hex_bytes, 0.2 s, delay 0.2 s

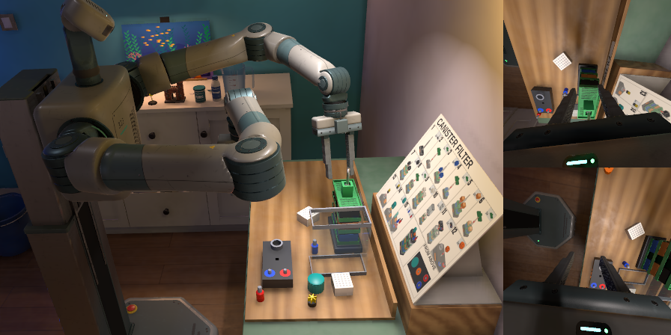R -54 729 1080, 0 100 0, 100 0 -2, 63. L 212 727 1143, 6 96 -27, 97 0 23, 54. Base. Camera 1720, -3 52 85, 100 5 0

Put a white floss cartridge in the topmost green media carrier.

8008008008008008008158D371291B7BF8E868480F800800800
